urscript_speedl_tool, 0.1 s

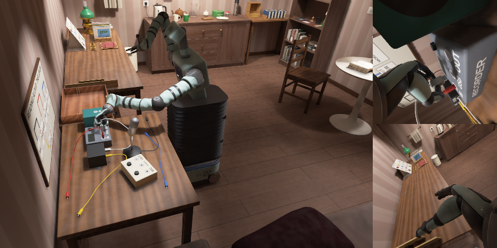R -415 702 2072, -93 36 2, 17 39 90, 81, tips 13 -10 103, 18 89 104, 3 90 105. L -458 907 1309, 30 42 -85, 94 0 34, 6, tips 15 -26 90, 15 -51 92, 6 -38 52. Base. Camera 998, 2 55 83, 100 -4 0

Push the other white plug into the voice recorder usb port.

speedl(in_tool([0.000, 0.000, 0.000, 0.00, 0.00, 0.00]), a=5) # right
rq_move(0) # right
set_thumb([0.000, 0.000, 0.000]) # right
set_index([0.000, 0.000, 0.000]) # right
set_middle([0.000, 0.000, 0.000]) # right
speedl(in_tool([0.013, -0.006, 0.005, 0.02, -0.19, -0.06]), a=5) # left
rq_move(255) # left
set_thumb([0.000, 0.000, 0.000]) # left
set_index([0.000, 0.000, 0.000]) # left
set_middle([0.000, 0.000, 0.000]) # left
set_base([0.000, 0.000, 0.00])
